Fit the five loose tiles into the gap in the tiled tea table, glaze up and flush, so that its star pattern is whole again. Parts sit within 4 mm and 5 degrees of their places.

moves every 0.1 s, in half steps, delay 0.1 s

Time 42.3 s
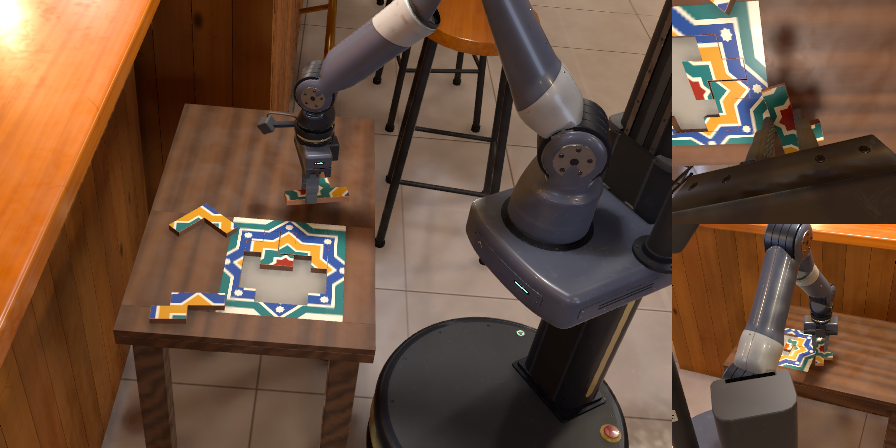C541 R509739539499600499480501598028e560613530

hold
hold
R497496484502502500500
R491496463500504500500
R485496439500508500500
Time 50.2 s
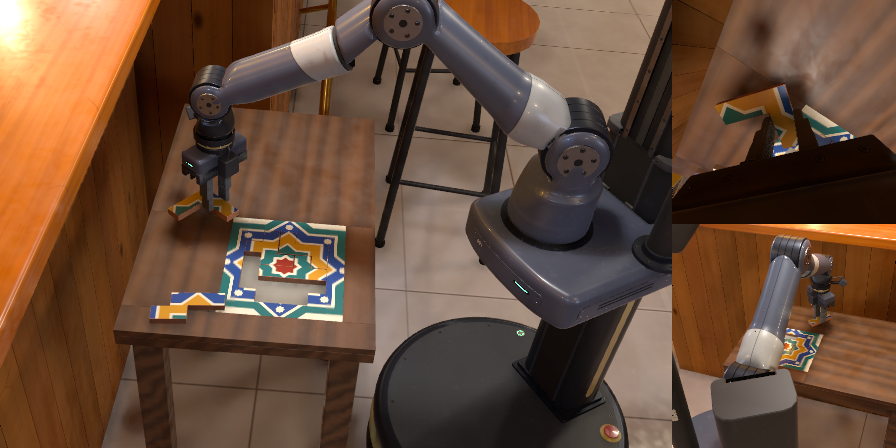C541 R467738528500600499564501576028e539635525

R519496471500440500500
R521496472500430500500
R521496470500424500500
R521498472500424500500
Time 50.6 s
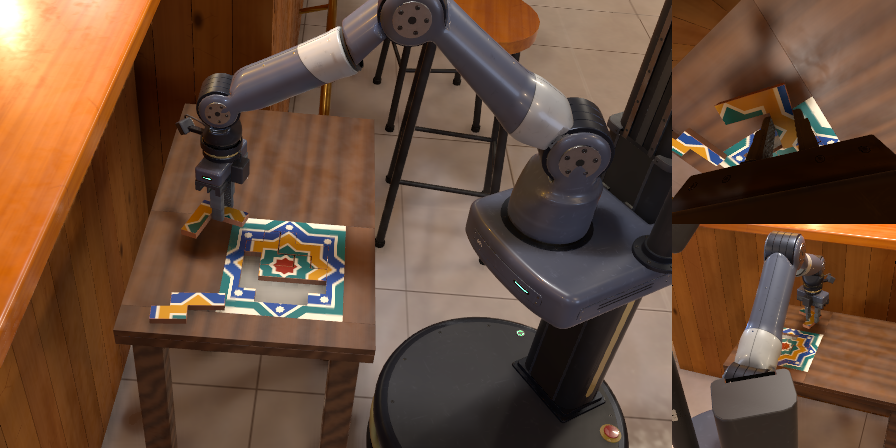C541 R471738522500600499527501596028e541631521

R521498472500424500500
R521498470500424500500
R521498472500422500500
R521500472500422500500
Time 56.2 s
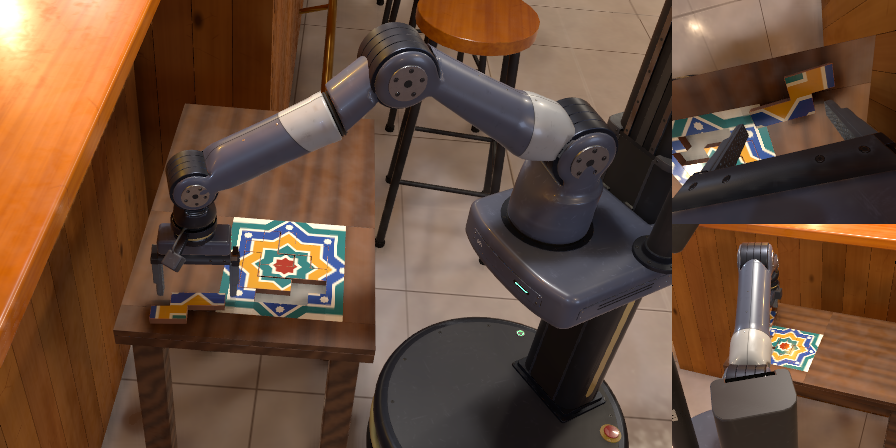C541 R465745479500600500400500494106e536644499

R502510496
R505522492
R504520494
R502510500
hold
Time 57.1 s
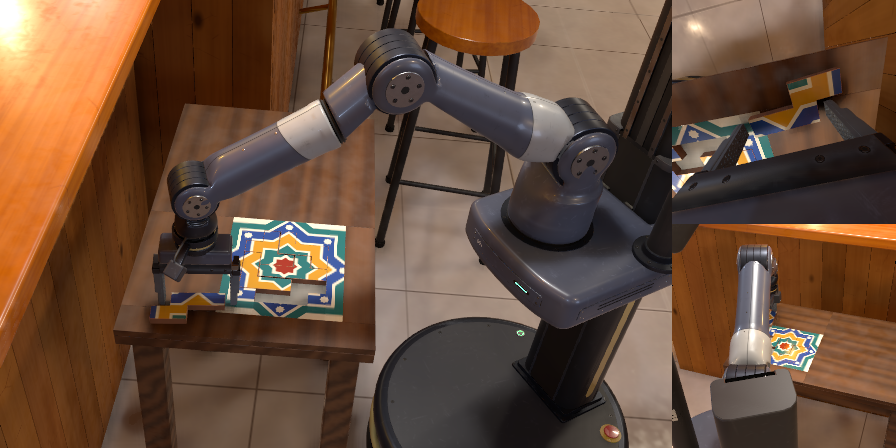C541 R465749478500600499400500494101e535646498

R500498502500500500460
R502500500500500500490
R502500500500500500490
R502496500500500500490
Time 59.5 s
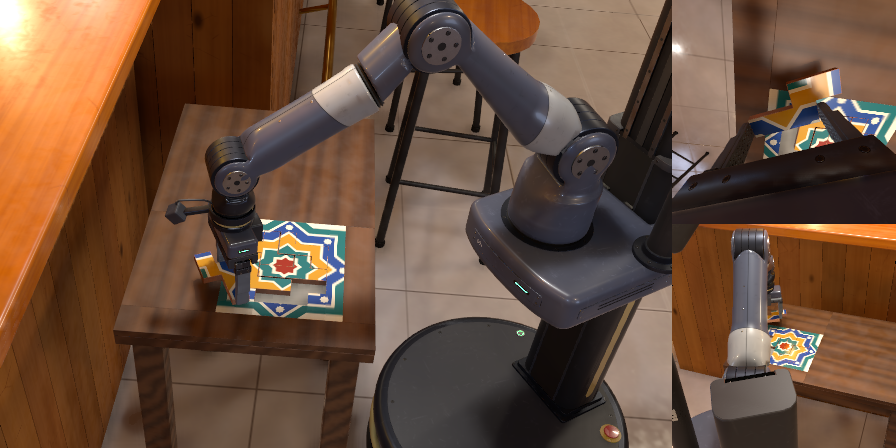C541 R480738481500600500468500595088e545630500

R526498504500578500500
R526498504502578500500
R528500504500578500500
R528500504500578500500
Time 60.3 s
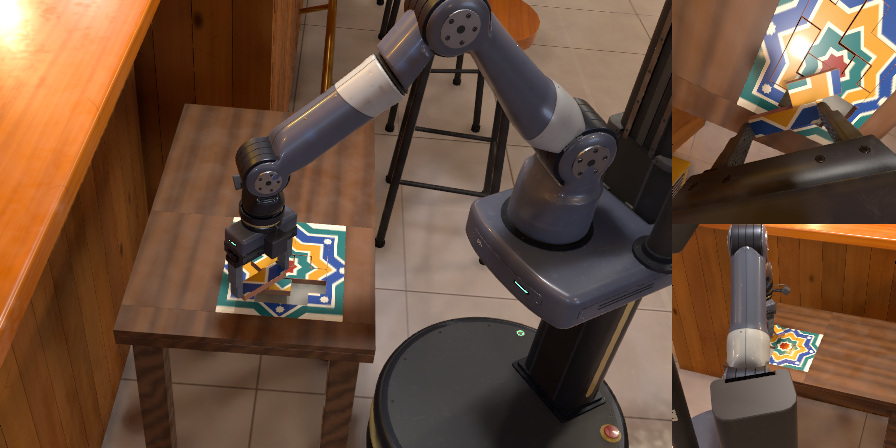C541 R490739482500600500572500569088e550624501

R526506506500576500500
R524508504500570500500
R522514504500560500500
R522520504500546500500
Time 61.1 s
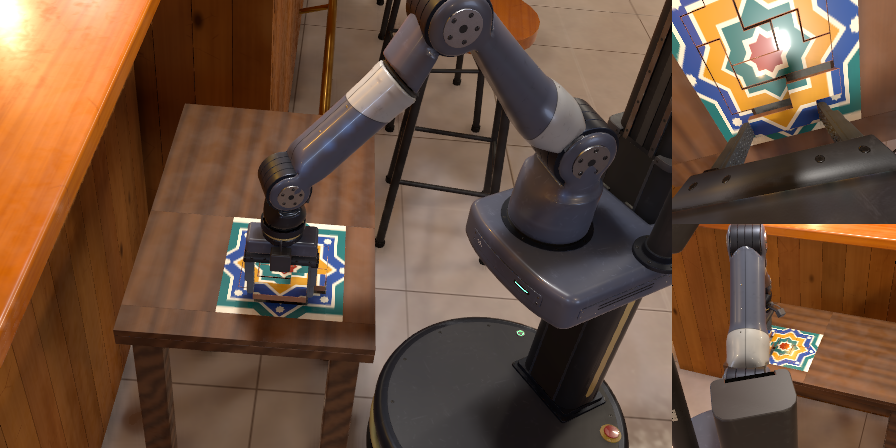C541 R499747484500600500600500497088e550623500

hold
hold
R503500506
R505504510
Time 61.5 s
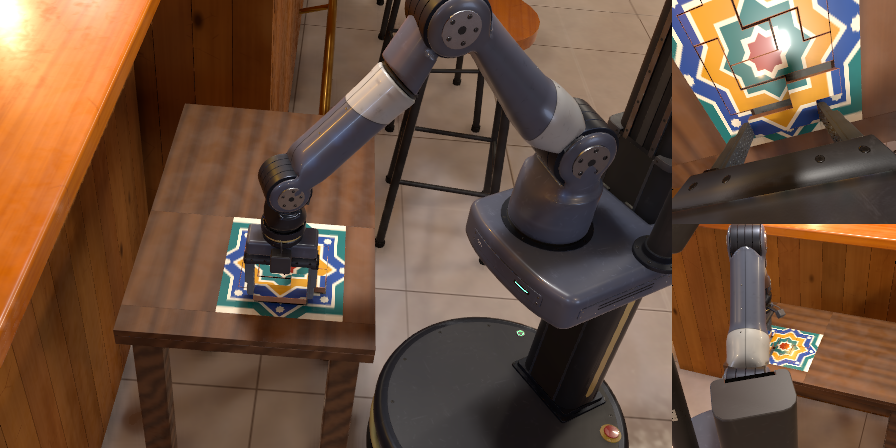C541 R499747484500600500600500497088e550624500

R503506508
R502504504
R500504500
R502506500
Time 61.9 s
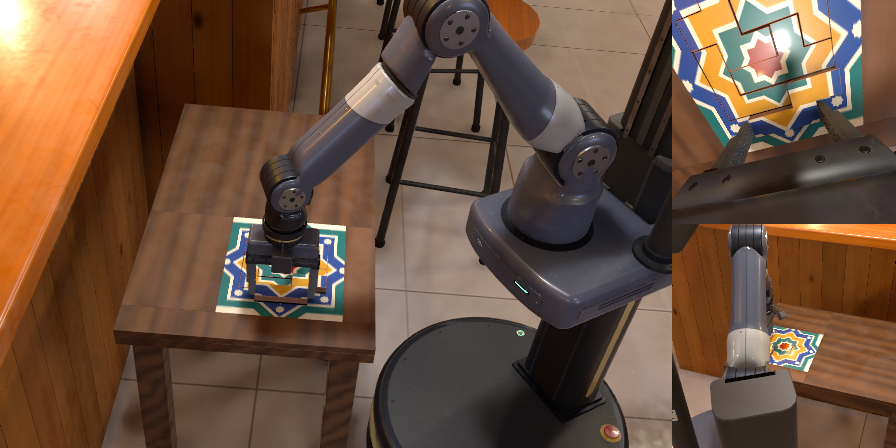C541 R499748485500600500600500497088e550624501

R502508500
R502508500
hold
hold
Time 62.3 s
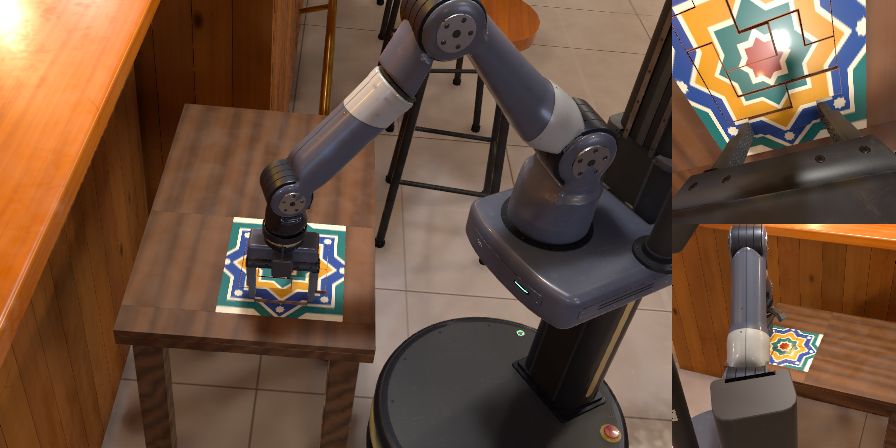C541 R499750485500600500600500497088e549625500

hold
R500498502500502500514
R500500502500502500508
hold
R502498500
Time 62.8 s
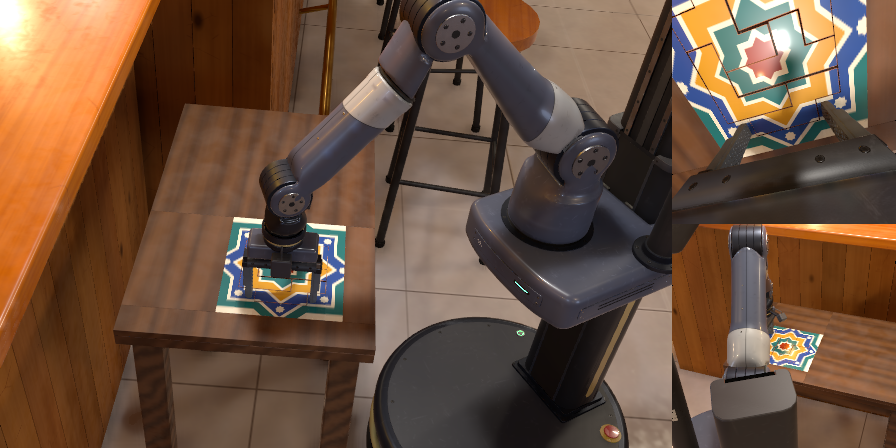C541 R499750485500600500600500496096e548625500

R502488500
R502470500
R502446502500500500511
R501420506
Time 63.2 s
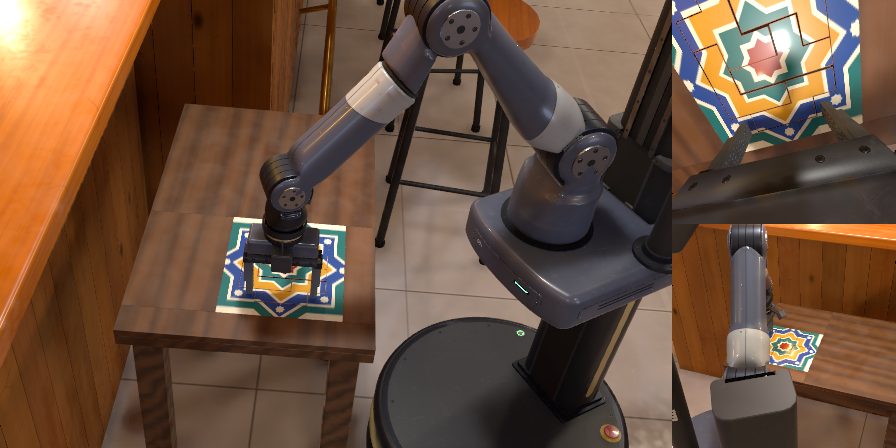C541 R499746485500600500600500496096e550624501

R503404510500500500514
R505396512
R507402515
R506414519
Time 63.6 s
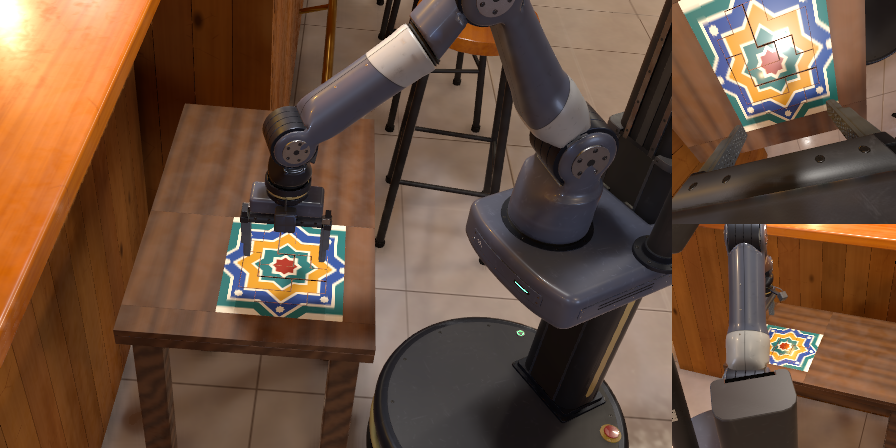C541 R500725487500600500600500496110e560613504

R506434519
R505450516
R505466510
hold
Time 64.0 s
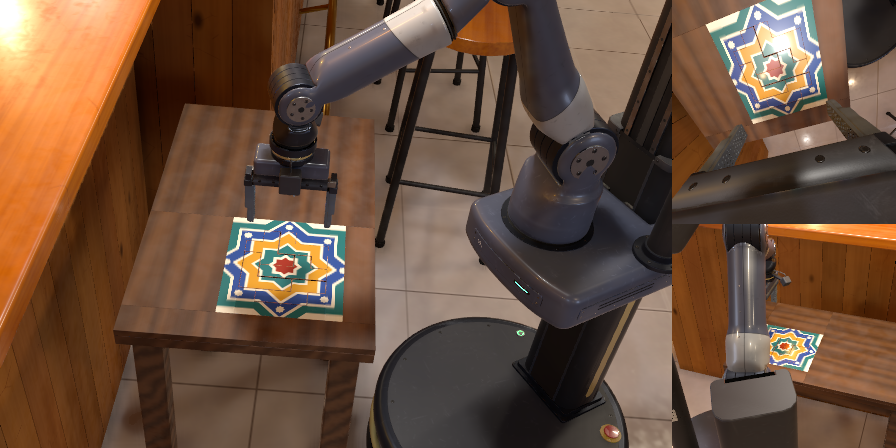C541 R501712490500600500600500496110e569607508

R502498502
hold
hold
hold
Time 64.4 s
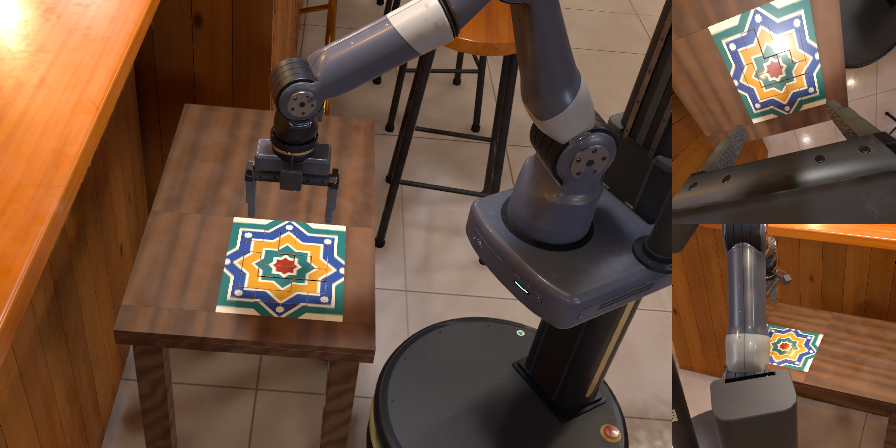C541 R501711491500600500600500496110e570607508

hold
hold
hold
hold
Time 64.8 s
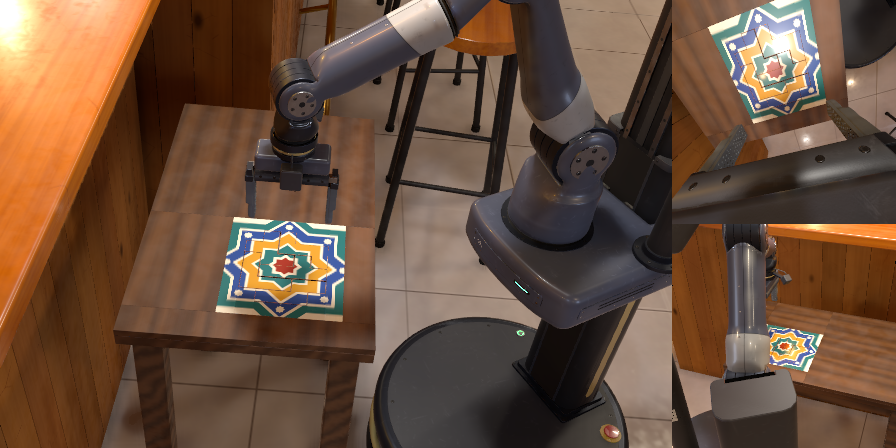C541 R501711491500600500600500496110e570607508

done
